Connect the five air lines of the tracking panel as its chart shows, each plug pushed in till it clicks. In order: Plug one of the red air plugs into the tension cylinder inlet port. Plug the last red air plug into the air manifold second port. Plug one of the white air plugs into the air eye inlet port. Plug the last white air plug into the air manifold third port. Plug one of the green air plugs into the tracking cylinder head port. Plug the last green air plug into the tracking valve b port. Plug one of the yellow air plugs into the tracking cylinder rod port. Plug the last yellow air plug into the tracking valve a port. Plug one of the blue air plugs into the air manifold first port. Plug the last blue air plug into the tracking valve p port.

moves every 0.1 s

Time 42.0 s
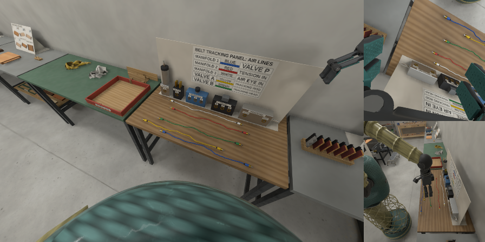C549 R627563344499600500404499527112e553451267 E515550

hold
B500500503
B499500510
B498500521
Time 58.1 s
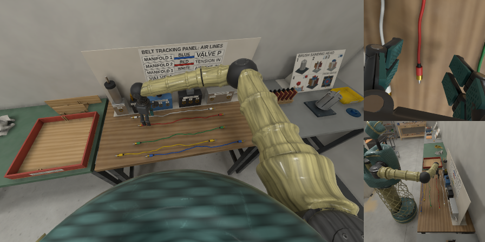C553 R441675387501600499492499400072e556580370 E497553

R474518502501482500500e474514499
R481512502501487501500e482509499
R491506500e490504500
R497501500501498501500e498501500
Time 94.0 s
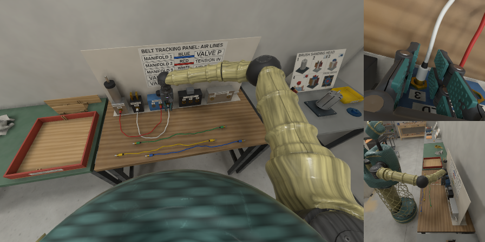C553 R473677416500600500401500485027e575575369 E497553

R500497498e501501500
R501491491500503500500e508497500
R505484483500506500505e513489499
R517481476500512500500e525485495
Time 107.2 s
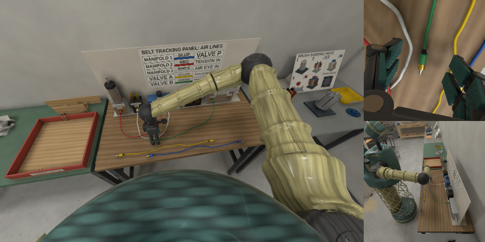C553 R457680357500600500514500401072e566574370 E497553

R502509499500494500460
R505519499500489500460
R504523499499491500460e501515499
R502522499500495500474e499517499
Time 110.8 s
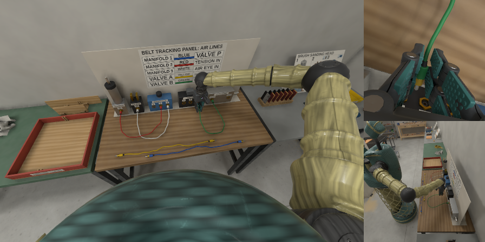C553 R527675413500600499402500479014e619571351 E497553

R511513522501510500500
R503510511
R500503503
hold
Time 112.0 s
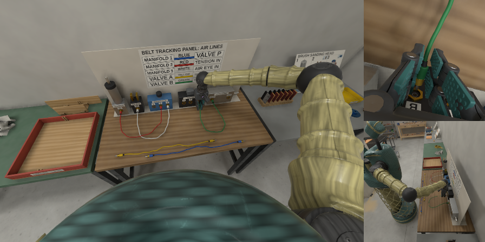C553 R528679419500600500401500484014e617574353 E497553

R498500505
R498499505
R498499505
R498499505
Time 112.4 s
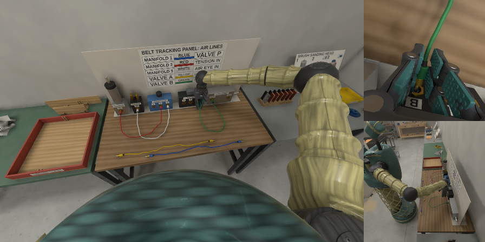C553 R527679422500600500401500484014e615574354 E497553

R499500505
R499500505
R499500506
R499500507
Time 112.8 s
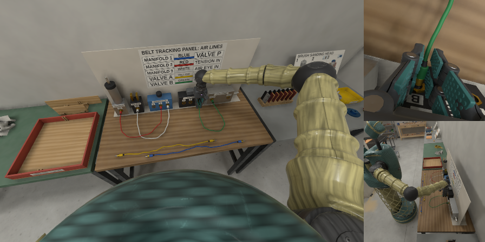C553 R527679424500600500401500484014e613574355 E497553

R499500507
R499500507
R499500508
R498500510
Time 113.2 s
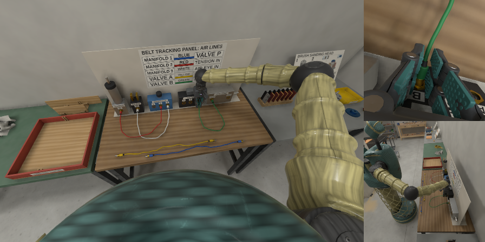C553 R526679426500600499401500484014e612574356 E497553

R498500510e498504503
R499500507
hold
hold
hold
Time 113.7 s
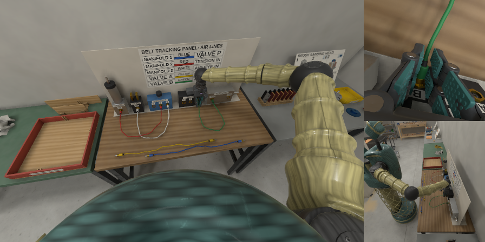C553 R526678426500600498401500484014e612574356 E497553

R500500502
R500500499
R500500498
hold
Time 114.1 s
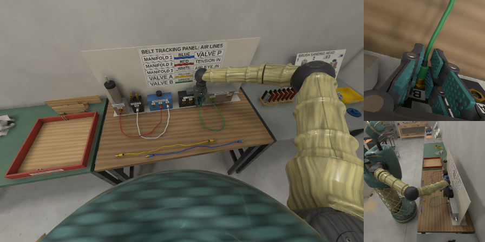C553 R526678425500600500401500484014e612574355 E497553

hold
R500499499500501500514
R500499500500501500513
R500499500500500500500
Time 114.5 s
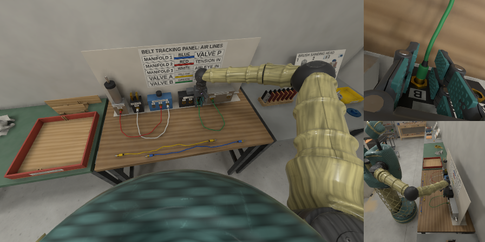C553 R527678426500600500401500485027e613574355 E497553

R499498499
R500491492500502500500
R502484482500506500504
R505481471500513500500e521489488
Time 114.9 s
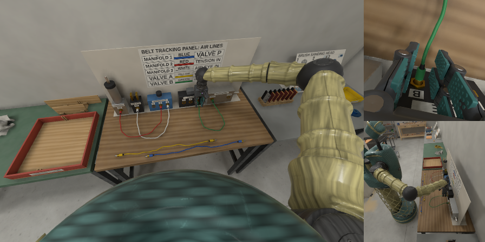C553 R527673420500600500400500491031e615571354 E497553

R506484463500519500510e525491485
R506491462500522500500e522492486
R505498464499523500507e518494488
R505502465499524500500e516499489
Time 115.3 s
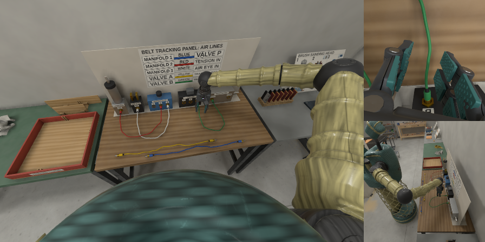C553 R529670406500600501402500520045e625568348 E497553

R505501466499525500506e517500488
R505502466499525500500e517501488
R505502466499524501507e514501489
R504502466500524501500e515501488
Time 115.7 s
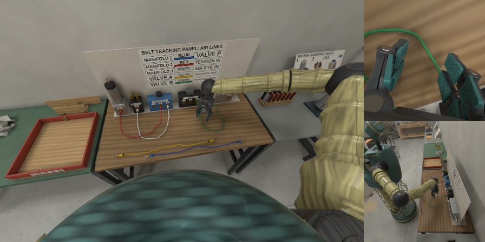C553 R532671390500600500419499558057e632568343 E497553

R505504465499524500507e515504488
R505502465499524500500e515502488
R505502465500524500508e514502488
R505505465500524500500e514504488
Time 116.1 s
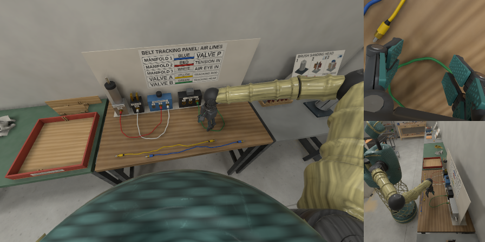C553 R534673374500600501445499584072e638569337 E497553

R505507464499524500500e513509488
R505510464499524500500e512510489
R505514464499522500500e511512489
R504512470500518500500e509510491
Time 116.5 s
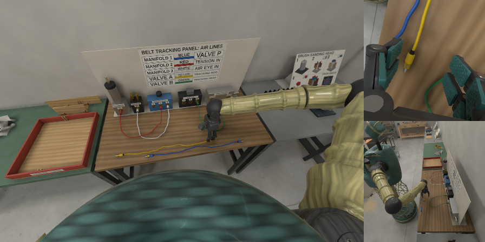C553 R536677361500600500473500596072e644573332 E497553

R503511478500513500500
R501507488
R500502496
hold
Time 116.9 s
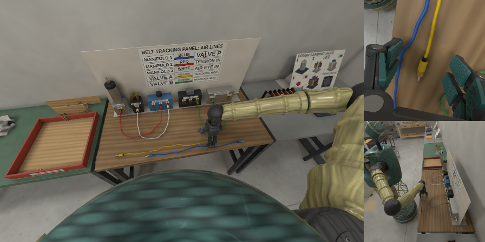C553 R537679354500600500484500599072e645575330 E497553

hold
R504510502500500500460
R507520504500500500460
R506524503500500500460
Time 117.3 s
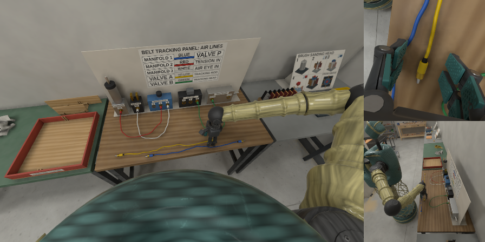C553 R539685356500600500484500599048e646577330 E497553

R503521502500500500465e499513500
R500513500e499510500
Re500503500
R499501501500500500490
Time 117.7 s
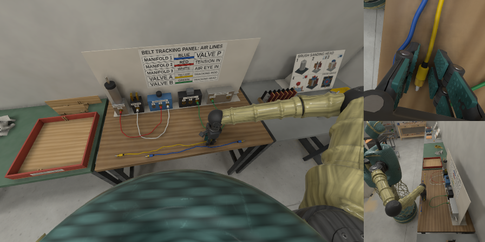C553 R540690356500600500484500599025e645581330 E497553

R500501500500500500475
R500501501
hold
hold
hold
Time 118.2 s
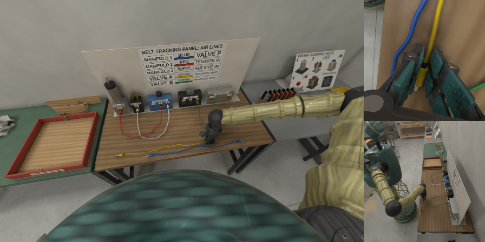C553 R540690356500600500484500599013e645580330 E497553

R503490505500496500500
R508478511500492500500
R513468518500487500500
R518465524500482500500e513479487
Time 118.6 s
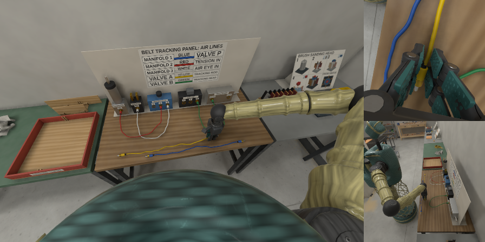C553 R543682360500600500473500596014e648574328 E497553

R523471530500478499500e511483487
R526482535500476499500e507487491
R527491538500475499500e506492493
R528496538500475500500
